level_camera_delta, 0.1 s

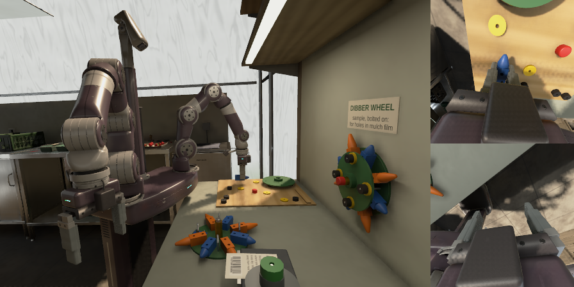R -255 255 409, 0 100 -1, -43 -1 -91, 94. L 134 351 1116, 0 100 1, -11 1 -99, 24. Base. Camera 403, -1 15 99, 100 4 0

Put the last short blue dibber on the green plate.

R500500500500500500500 L477488452499532500476 B500500500
